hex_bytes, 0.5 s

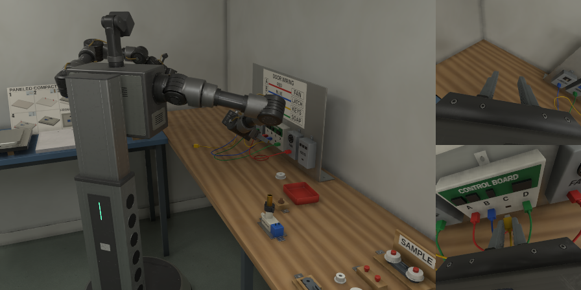R 214 648 1806, 76 58 29, 35 1 -94, 17. L -224 428 2243, 65 47 60, 68 0 -74, 42. Base. Camera 1568, -1 35 94, 100 2 0

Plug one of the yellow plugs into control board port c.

81E80987F7EE815809FFF8008008008008008009E5800800800
